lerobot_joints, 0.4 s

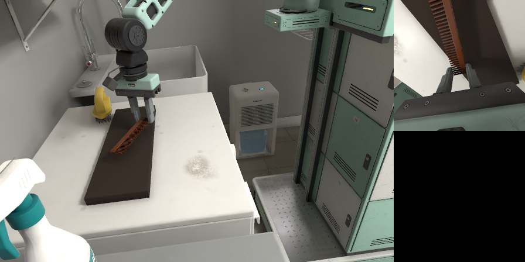R joints -21 71 25 56 -28 59 -22, 786 237 70, -1 0 -100, 92 -38 -1, 31. Torso joints 779. Camera 675 907 417, -4 -85 -52, -99 10 -8
{"j1.pos": -21.2, "j2.pos": 70.7, "j3.pos": 25.5, "j4.pos": 56.0, "j5.pos": -28.2, "j6.pos": 58.8, "j7.pos": -21.6, "grip.pos": 28, "t1.pos": 779.1}

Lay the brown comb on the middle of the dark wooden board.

{"j1.pos": -17.9, "j2.pos": 77.3, "j3.pos": 28.4, "j4.pos": 44.8, "j5.pos": -31.2, "j6.pos": 63.3, "j7.pos": -44.3, "grip.pos": 19, "t1.pos": 779.1}
